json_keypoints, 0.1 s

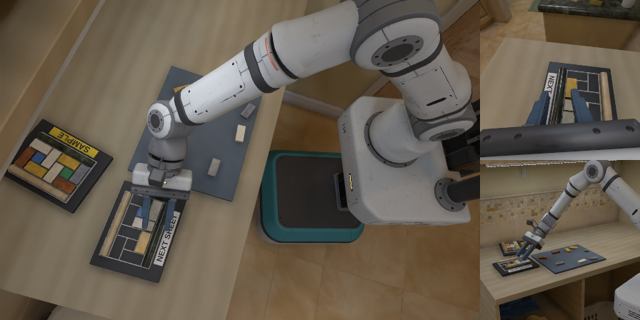R 658 233 68, 12 76 -64, 99 -8 9, 33. Camera 592 313 733, -16 -32 -94, -99 1 16
{"arm": {"points": [644.0, 141.9, 144.4, 631.9, 235.5, 65.6, 684.7, 231.2, 70.3]}}

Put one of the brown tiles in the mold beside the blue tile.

{"arm": {"points": [655.6, 128.1, 155.9, 630.8, 212.8, 70.4, 682.5, 220.8, 79.8]}}
